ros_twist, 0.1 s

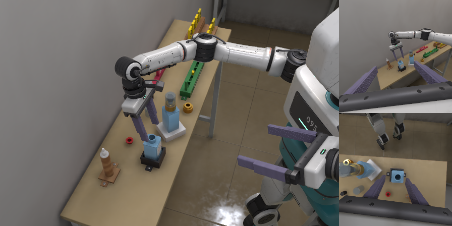R 548 -266 157, -16 14 -98, 66 75 0, 69. L 356 64 411, 52 -76 -39, -85 -52 -11, 128. Camera 701 483 1088, -19 -64 -75, -95 30 -1

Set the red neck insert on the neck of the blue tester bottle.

right_twist: {linear: {x: -0.070, y: -0.112, z: 0.104}, angular: {x: 0.40, y: 0.37, z: -1.15}}
right_gripper: {position: 0.069}
left_twist: {linear: {x: 0.000, y: 0.000, z: 0.000}, angular: {x: 0.00, y: 0.00, z: 0.00}}
left_gripper: {position: 0.128}
